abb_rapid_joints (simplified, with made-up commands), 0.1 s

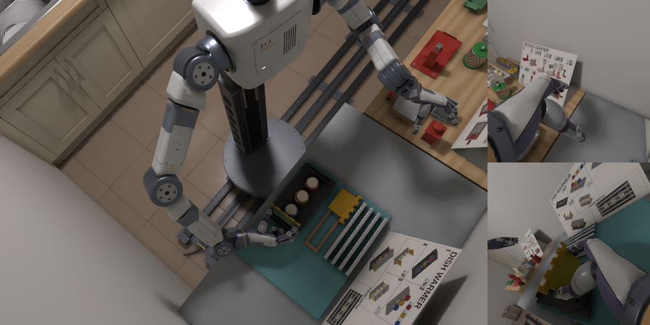R joints 34 51 -88 61 18 62 116, 443 -233 87, -21 97 -13, 98 21 0, 85, tips 15 -3 124, 24 96 125, 6 97 125, -10 43 56, -22 42 51. L joints 5 30 -16 127 -11 -85 98, 535 287 260, 59 -20 -79, -45 -89 -11, 96, tips 15 12 123, 21 -106 124, 4 -106 125, -13 -107 122, -28 -104 102. Torso joints 897. Base. Camera 650 -416 1421, -32 14 -94, 61 79 -9
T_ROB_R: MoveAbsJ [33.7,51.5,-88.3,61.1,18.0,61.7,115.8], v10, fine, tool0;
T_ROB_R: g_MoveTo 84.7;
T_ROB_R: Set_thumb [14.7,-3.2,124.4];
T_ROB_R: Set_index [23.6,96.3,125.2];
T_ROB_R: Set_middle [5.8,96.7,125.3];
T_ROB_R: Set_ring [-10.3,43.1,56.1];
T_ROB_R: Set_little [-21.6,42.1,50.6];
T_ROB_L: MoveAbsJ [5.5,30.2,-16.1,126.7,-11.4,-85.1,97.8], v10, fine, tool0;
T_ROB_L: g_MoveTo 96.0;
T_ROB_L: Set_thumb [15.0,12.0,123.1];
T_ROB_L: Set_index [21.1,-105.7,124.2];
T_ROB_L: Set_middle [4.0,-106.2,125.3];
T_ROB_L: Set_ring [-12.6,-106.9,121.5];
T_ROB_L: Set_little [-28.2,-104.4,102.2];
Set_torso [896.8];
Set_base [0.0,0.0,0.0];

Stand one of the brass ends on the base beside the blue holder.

T_ROB_R: MoveAbsJ [33.3,50.5,-88.2,59.5,18.0,62.7,115.5], v80, fine, tool0;
T_ROB_R: g_MoveTo 69.7;
T_ROB_R: Set_thumb [17.7,31.8,123.4];
T_ROB_R: Set_index [22.8,77.3,126.2];
T_ROB_R: Set_middle [5.6,79.8,124.3];
T_ROB_R: Set_ring [-10.5,43.2,55.9];
T_ROB_R: Set_little [-21.1,42.2,50.5];
T_ROB_L: MoveAbsJ [5.4,30.3,-16.0,126.9,-11.4,-85.0,97.9], v10, fine, tool0;
Set_base [0.0,0.1,0.0];
